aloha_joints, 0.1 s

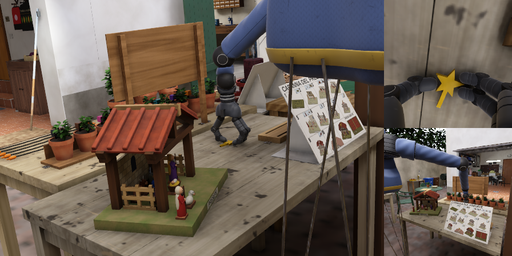R joints 79 36 -125 66 -48 7 -68, 838 -432 3, -1 0 -100, -98 -22 1, 38, tips 0 -31 159, 15 29 160, -15 29 160. Torso joints 912. Base. Camera -355 817 554, 73 -64 -26, -67 -73 -9
[1.373, 0.631, -2.181, 1.146, -0.839, 0.126, -1.179, 0.25, 0.000, -0.031, 0.159, 0.015, 0.029, 0.160, -0.015, 0.029, 0.160, 0.912, 0.000, 0.000, 0.000]

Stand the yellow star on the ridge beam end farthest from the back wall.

[1.373, 0.632, -2.181, 1.147, -0.839, 0.125, -1.179, 0.19, 0.000, -0.026, 0.159, 0.015, 0.024, 0.160, -0.015, 0.024, 0.160, 0.912, 0.000, 0.000, 0.000]
